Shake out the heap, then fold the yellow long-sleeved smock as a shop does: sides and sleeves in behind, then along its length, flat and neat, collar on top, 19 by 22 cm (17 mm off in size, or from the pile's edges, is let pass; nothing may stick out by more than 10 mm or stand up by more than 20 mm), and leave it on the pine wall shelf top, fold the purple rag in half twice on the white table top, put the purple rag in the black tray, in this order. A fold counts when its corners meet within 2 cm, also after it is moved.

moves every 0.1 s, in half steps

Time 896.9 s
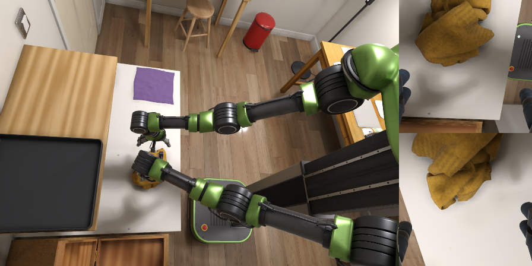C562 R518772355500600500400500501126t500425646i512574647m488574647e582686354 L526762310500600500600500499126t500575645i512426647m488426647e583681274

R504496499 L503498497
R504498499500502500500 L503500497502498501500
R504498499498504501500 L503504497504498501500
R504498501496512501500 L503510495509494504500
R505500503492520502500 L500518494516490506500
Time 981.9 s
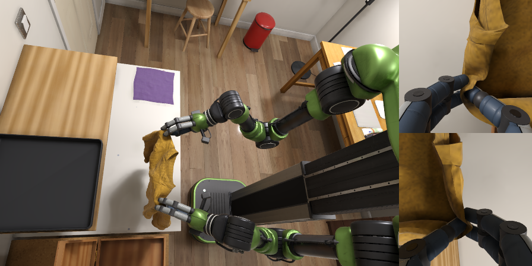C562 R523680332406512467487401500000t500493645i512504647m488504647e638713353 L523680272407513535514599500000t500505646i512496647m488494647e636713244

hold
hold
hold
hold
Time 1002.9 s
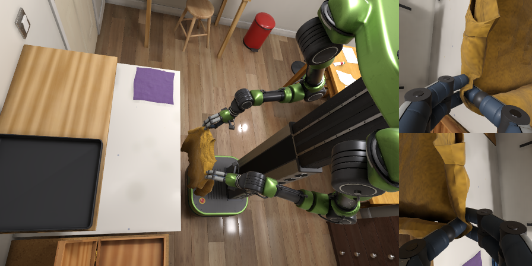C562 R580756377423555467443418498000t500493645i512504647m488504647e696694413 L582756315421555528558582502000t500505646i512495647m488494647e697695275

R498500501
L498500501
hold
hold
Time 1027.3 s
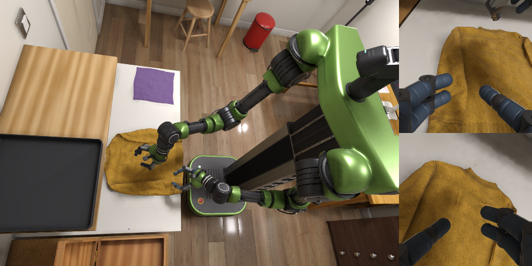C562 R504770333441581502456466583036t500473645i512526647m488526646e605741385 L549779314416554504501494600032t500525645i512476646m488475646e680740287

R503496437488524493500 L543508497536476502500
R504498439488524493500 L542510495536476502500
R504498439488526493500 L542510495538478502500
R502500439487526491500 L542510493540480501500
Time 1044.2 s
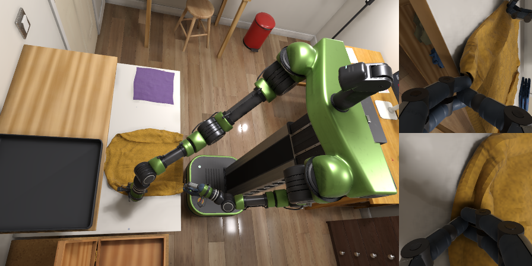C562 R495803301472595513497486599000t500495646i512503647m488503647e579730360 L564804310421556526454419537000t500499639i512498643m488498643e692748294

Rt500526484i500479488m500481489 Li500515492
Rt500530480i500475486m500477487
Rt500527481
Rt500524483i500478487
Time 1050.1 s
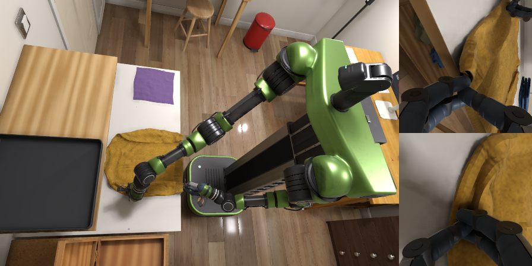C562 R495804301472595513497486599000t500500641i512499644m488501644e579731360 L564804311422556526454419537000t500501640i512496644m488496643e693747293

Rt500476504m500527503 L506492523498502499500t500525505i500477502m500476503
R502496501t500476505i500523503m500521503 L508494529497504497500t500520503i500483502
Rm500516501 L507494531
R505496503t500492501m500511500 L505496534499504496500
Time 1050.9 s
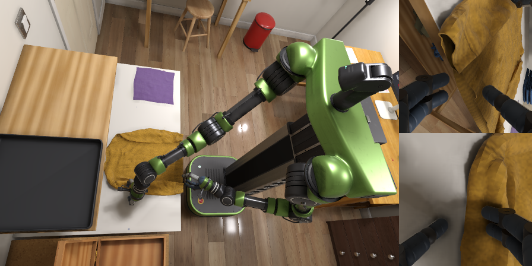C562 R495803301472595513497486599043t500470645i512527647m488532646e580731361 L565803320425559529453421540040t500529645i512472647m488472646e691747277

R502490506t500501500m500499500 L501514539498508499500
R502490506t500502500m500496500 L500514537497508497500
R502490508t500503500m500495500 L498512532497508497500
R504488507t500502500 L497508526
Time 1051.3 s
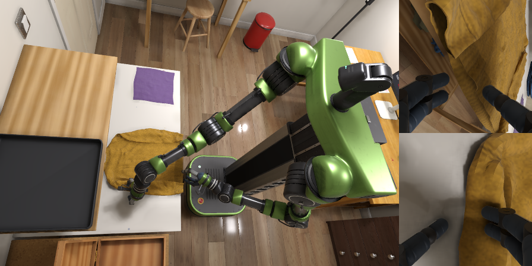C562 R495802302472595513497486599040t500471645i512527647m488529646e580732361 L565805326427561532454423543040t500529645i512472647m488472646e687749273

R504482507 L493504519499506498500
R504478507 L489500513
R504474507 L486498508
R504474507 L485496506
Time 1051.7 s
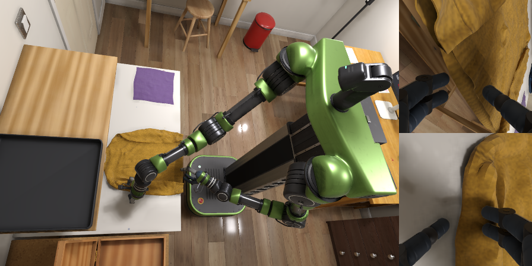C562 R496799303472595513497486599038t500472645i512527647m488527646e582734362 L563806328429562533454423545040t500529645i512472647m488472646e685750273

R504476505 L488496503
R503482503 L492496502
hold
hold
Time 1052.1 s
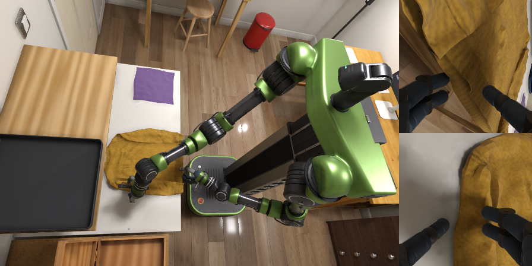C562 R496796303472595513497486599038t500472645i512527647m488527646e582735363 L561806329429562533454423545040t500529645i512472647m488472646e684751275

hold
L501498502
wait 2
R502498501499500498500t500502500i500499500m500499500 L504500501t500503500i500497500m500497500
R503496503497500497500t500507498i500495499m500495499 L508500500501498502500
R502496506496500493500t500502500i500498500m500498500 L515500496499496502500
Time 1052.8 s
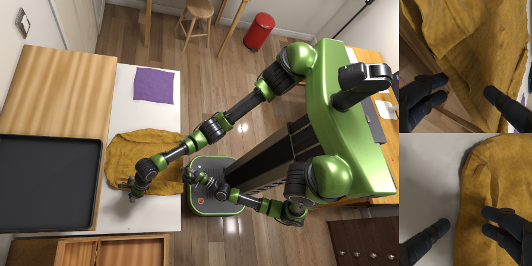C562 R496796303473595512497486599034t500474645i512526646m488526646e582735363 L561805329429561533454423544044t500531645i512471647m488470646e684751274

R502496508493500490500t500507498i500494499m500494499 L521500492497494503500
R503496510492500486500t500497501i500501500m500501500 L524500489497494503500
R503496510491500484500m500502501 L523500485497494505500
R505498511492500486500m500503501 L517500481495494505500
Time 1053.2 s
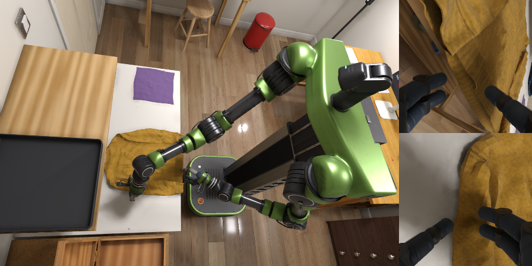C562 R496795304480598508496491599032t500475645i512524646m488524646e580733364 L564806327426561530454423544045t500532645i512470647m488469646e686749271

R505500511493502490500 L512500476493492506500
R505500511495502491500 L511500472491492507500
R505502511495500491500 L508498471491492507500
R505502511495500491500 L508496469490494507500
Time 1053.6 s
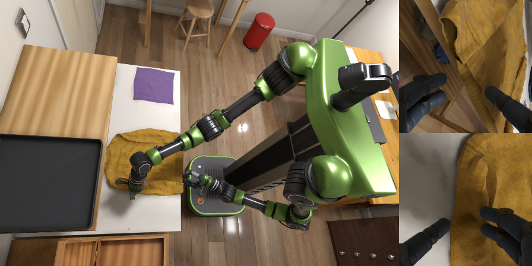C562 R497796306486599505496494600034t500473645i512525646m488525647e578732365 L566806322423559525455423545045t500532645i512470647m488469646e688748271

R505504511495500491500 L506496469490494507500
R505506511496500493500 L506496469490492507500
R505506509496500493500 L504496470491492507500
R506508507496500493500 L503496472491494507500
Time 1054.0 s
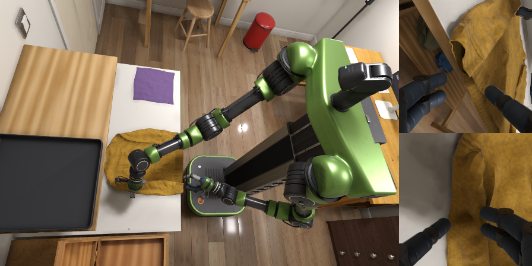C562 R498797307490599503496497600034t500473645i512525646m488525647e577732366 L567805317420557518456424548045t500532645i512470647m488469646e691746273

R505506505496502495500 L499496473493494506500
R505508505497502497500 L492496477
R504510505 L481494478
R504512505 L477492484498500501500
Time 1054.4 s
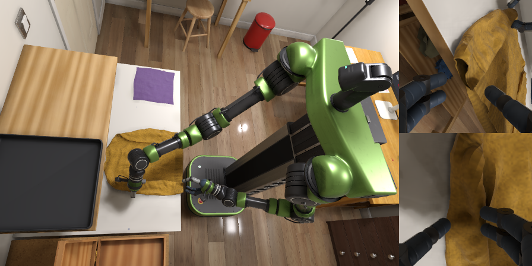C562 R498799307493600501497498600034t500473645i512525646m488525647e576732366 L565804312418556515457424549045t500532645i512470647m488469646e693746279

R503514503 L474490489
R502516501 L479484493
R502520501 L484476496
R501518502 L487472497
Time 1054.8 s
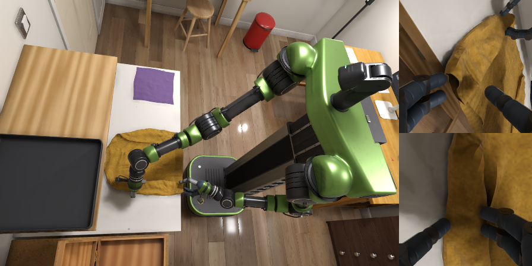C562 R498801308493600501497499600034t500473645i512525646m488525647e576731366 L561802310418556515457424549045t500532645i512470647m488469646e692747285

R502516501 L485474500
R501510502 L482480501
R502508501i500500501 L480484501
R502506501 L482488501
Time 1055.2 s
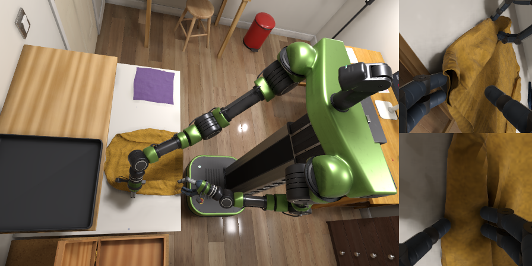C562 R498803308493600501497498600035t500473645i512526646m488525646e575730366 L559799310418556515457424549045t500532645i512470647m488469646e691748286

R502506501 L488494501
hold
hold
hold
Ri500499500 L504498501
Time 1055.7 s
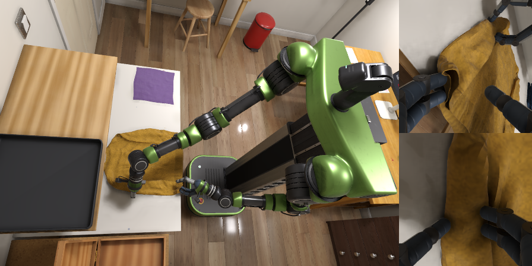C562 R498804308493600502497498600035t500473645i512526647m488525646e575730366 L557798310418556515457424549045t500532645i512470647m488469646e690749286

Rt500507498i500494498m500495499 L510500499
Rt500518494i500486496m500487497 L518502499498498501500
Rt500527488i500478492m500479493 L524504497496498501500
Rt500525488i500479492m500478492 L524506497496498501500
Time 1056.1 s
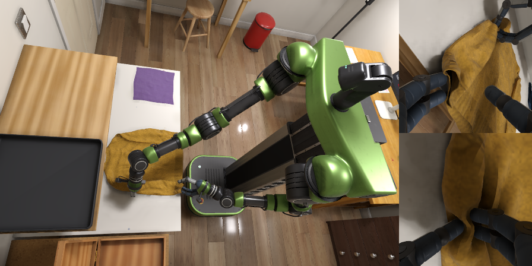C562 R498804308493600502497498600001t500493638i512511642m488512642e575730366 L560798310418556513457425550045t500532645i512470647m488469646e692748285

Rt500517492i500484494m500483494 L521508494496498501500
Rt500509497i500489497m500489497 L517510493
Rm500489497 L510512493
Rt500510497 L504514491
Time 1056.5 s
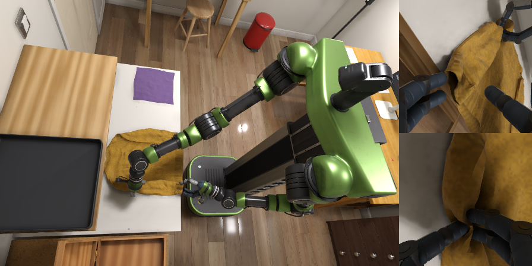C562 R498804308493600501497498600000t500494639i512509643m488511643e575730366 L562800308418556512457425550045t500532645i512470647m488469646e694747286

Rt500512495i500488495m500487495 L501518489
Rt500513494i500487495m500486495 L501520487
Rt500514493i500485494m500485494 L503524487
Rt500515492i500484493m500484493 L503524489
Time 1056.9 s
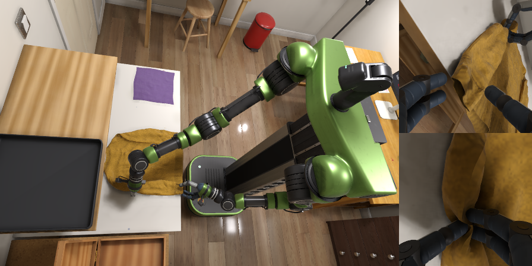C562 R498804308493600501497498600000t500494640i512509644m488510644e575730366 L562804306418556512457425551045t500532645i512470647m488469646e693747290

Rt500516492i500484493m500483493 L502526491
Rt500517491i500484493 L500528494
L501528496
Ri500483492m500482492 L499526498
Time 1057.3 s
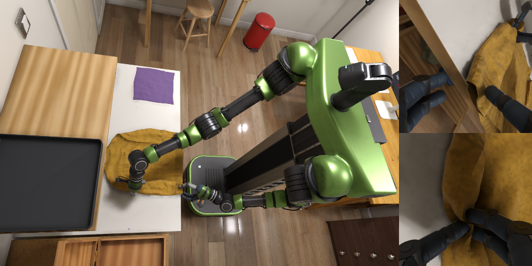C562 R498804308493600501497498600000t500495640i512508644m488510644e575730366 L562809305418556512457425551045t500532645i512470647m488469646e691749293

Rt500517491 L501522498
Ri500482492 L506514498
L513508501
Rt500517490 L517502502
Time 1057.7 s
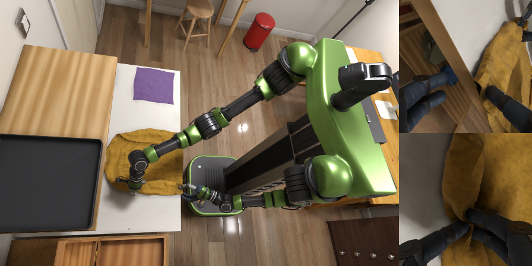C562 R498804308493600501497498600000t500495640i512508645m488510644e575730366 L563811305418556512457425551046t500532645i512470647m488469646e690749294

R502502501i500482491m500481492 L517500502
hold
Lt500499500
Rt500518490m500481491 L502498501
Ri500482491
hold
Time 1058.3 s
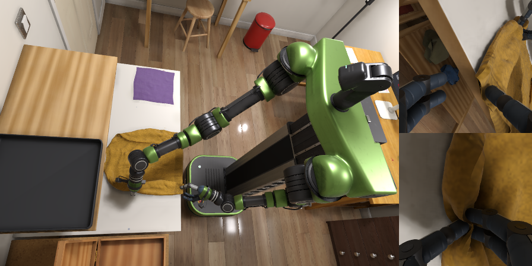C562 R498804308493600501497498600000t500495640i512508645m488509645e575730366 L564811305418556512457425551046t500532645i512470647m488469646e692748294

hold
L501498502t500498500i500502500m500501500
L501496502t500493498i500506498m500505499
L501496504t500498500i500502500m500501500
L501496504t500490498i500508498m500508499
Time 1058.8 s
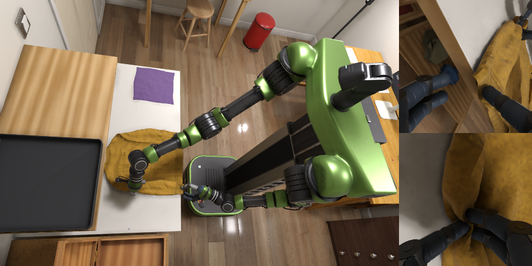C562 R498804308493600501497498600000t500495641i512508645m488509645e575730366 L564810305418556512457425551039t500529645i512473646m488472646e692748293

L499494504t500499501i500502501m500502501
L499494504t500496500i500504500m500504500
L499494504t500487497i500510498m500510498
L499494504t500496500i500504500m500504500
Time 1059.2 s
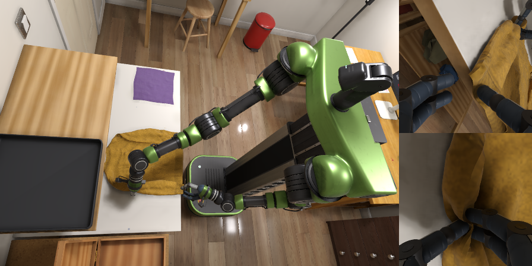C562 R498804308493600501497498600000t500495641i512508645m488509645e575730366 L564810306418556512457425551023t500520644i512481645m488480645e692748292

L499494504i500501500m500501500
L499494504t500495499i500504499m500504499
L499494504t500500501i500501501m500502501
L499494504t500496499i500503500m500503500
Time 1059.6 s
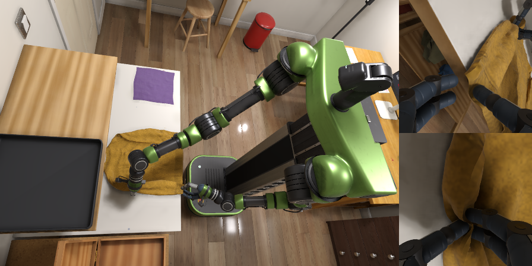C562 R498804308493600501497498600000t500495641i512508645m488509645e575730366 L564809306418556512457425551019t500518644i512483646m488482646e692748291

L499494504t500488495i500509497m500509497
L499494504t500498501i500503501m500504501
L499492504t500500502i500502501
L501490504t500503503i500500502m500500502
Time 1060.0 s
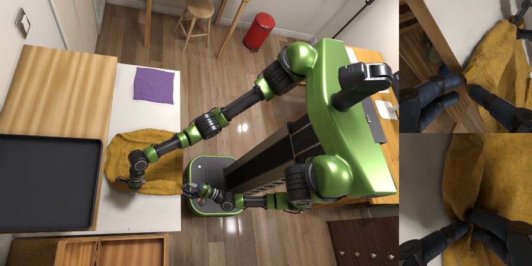C562 R498804308493600501497498600000t500495641i512508645m488509645e575730366 L563808307418556512457425550011t500514645i512486646m488486647e692748289

L499488504t500498502i500503501m500503501
L499488504t500496499i500504499m500505499
L499488504t500485493i500513495m500513495
L499488504t500475486i500521490m500521490
